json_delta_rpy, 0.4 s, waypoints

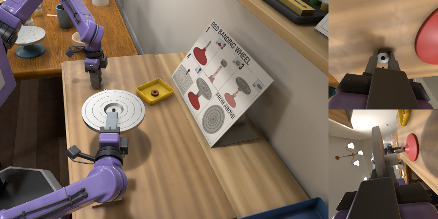R 550 -108 987, -12 99 1, -1 1 -100, 16. L 417 234 852, 0 0 -100, -4 -100 0, 31. Camera 678 -677 1551, 2 75 -67, 100 5 8

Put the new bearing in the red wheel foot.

{"right": {"position": {"x": -1.1, "y": -0.1, "z": 2.5}, "rotation": {"roll": 0.8, "pitch": 0.0, "yaw": 0.0}, "grip": 0.00}, "left": {"position": {"x": 50.5, "y": -105.5, "z": 102.8}, "rotation": {"roll": 0.1, "pitch": -0.3, "yaw": -15.1}, "grip": 0.22}}
